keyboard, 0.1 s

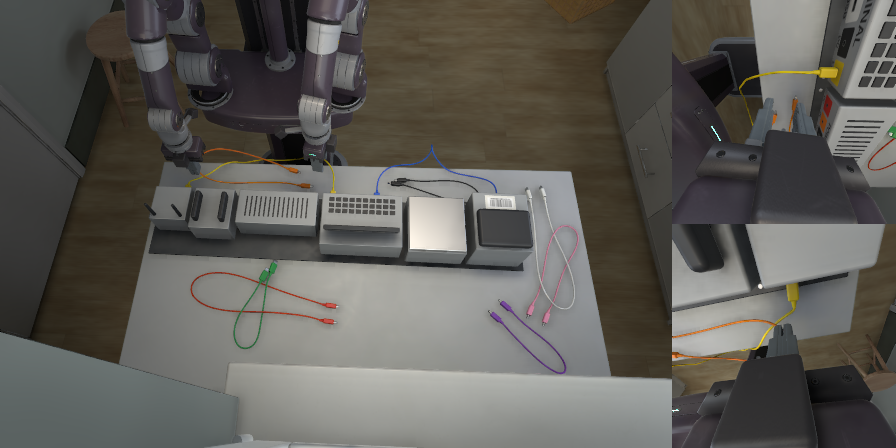R -409 1072 650, 0 100 0, -100 0 6, 1. L -64 1038 647, 0 100 1, -23 1 -97, 30. Base. Camera 1139, -2 91 41, 100 2 0

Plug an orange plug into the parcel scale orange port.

R> x1 L> a11 f1 w4 e1
